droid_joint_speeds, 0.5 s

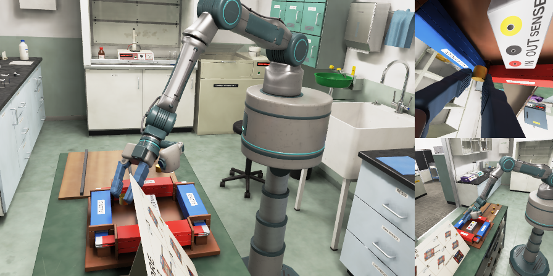R joints -51 66 85 -48 -26 28, 456 655 997, 18 74 -64, -97 23 0, 25. Torso joints 415. Base. Camera 172 1477 1492, 9 -93 -35, -99 -12 6

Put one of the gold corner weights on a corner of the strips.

[0.00, 0.29, -0.76, -1.35, -0.09, 1.12, 1.00, 0.000, 0.000, 0.000, 0.000]
